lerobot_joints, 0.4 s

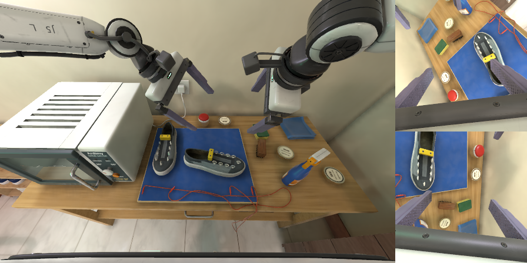R joints 128 45 -113 123 87 -73 -3, 476 -172 339, 48 0 -88, 87 -17 47, 128. L joints 118 31 -118 98 -47 40 -78, 500 -10 321, 12 -62 -78, -79 41 -45, 128. Torso joints 363. Base. Head 0 49. Camera 148 0 609, 66 0 -75, 0 -100 0
{"right_j1.pos": 128.2, "right_j2.pos": 44.7, "right_j3.pos": -112.7, "right_j4.pos": 122.9, "right_j5.pos": 87.2, "right_j6.pos": -73.1, "right_j7.pos": -2.9, "right_grip.pos": 100, "left_j1.pos": 118.3, "left_j2.pos": 31.3, "left_j3.pos": -118.0, "left_j4.pos": 97.7, "left_j5.pos": -46.6, "left_j6.pos": 40.3, "left_j7.pos": -78.4, "left_grip.pos": 100, "t1.pos": 362.8, "forward.pos": 0.0, "left.pos": 0.0, "turn_left.pos": 0.0, "pan.pos": 0.1, "tilt.pos": 48.7}

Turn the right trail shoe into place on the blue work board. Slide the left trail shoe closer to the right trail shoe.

{"right_j1.pos": 128.4, "right_j2.pos": 44.7, "right_j3.pos": -112.5, "right_j4.pos": 122.8, "right_j5.pos": 87.5, "right_j6.pos": -73.3, "right_j7.pos": -3.1, "right_grip.pos": 100, "left_j1.pos": 121.0, "left_j2.pos": 31.7, "left_j3.pos": -120.0, "left_j4.pos": 99.7, "left_j5.pos": -67.0, "left_j6.pos": 51.4, "left_j7.pos": -97.8, "left_grip.pos": 100, "t1.pos": 360.7, "forward.pos": -0.2, "left.pos": 0.0, "turn_left.pos": 0.0, "pan.pos": 0.0, "tilt.pos": 48.6}
